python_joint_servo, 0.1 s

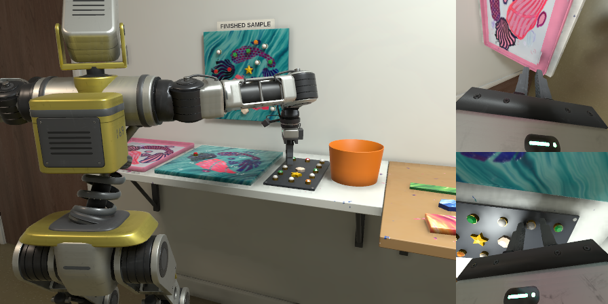R joints 102 73 -118 79 -83 75 -86, 436 -499 25, 0 0 -100, 100 1 0, 30. L joints 117 80 -117 126 -104 56 -59, 445 282 131, 54 -20 -82, -77 28 -57, 14. Torso joints 339. Base. Camera -869 -394 416, 96 8 -27, 8 -100 -2
right.servo_j([1.781, 1.266, -2.052, 1.375, -1.452, 1.307, -1.503])
right.gripper.move(0.030)
left.servo_j([2.034, 1.399, -2.034, 2.206, -1.811, 0.976, -1.030])
left.gripper.move(0.014)
torso.move(0.339)
base.move(0.000, 0.000, 0.000)

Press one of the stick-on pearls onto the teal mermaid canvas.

right.servo_j([1.776, 1.265, -2.052, 1.374, -1.452, 1.301, -1.504])
